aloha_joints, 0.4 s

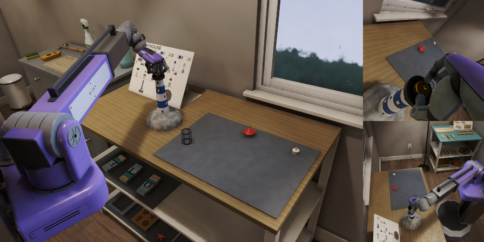R joints -43 97 171 -37 -103 96, 594 353 1049, 0 0 -100, 51 -86 0, 8, tips 17 27 105, 18 67 105, 7 33 70, -8 29 64, -17 31 57. Torso joints 676. Camera 23 -703 1565, 45 71 -54, 81 -58 -9
[-0.749, 1.684, 0.171, -0.648, -1.792, 1.671, 0.08, 0.017, 0.027, 0.105, 0.018, 0.067, 0.105, 0.007, 0.033, 0.070, -0.008, 0.029, 0.064, -0.017, 0.031, 0.057, 0.676]

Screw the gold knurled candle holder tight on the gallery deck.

[-0.706, 1.699, 0.097, -0.548, -1.363, 1.051, 0.18, 0.016, 0.020, 0.104, 0.017, 0.074, 0.105, 0.007, 0.034, 0.078, -0.008, 0.029, 0.070, -0.017, 0.031, 0.063, 0.676]
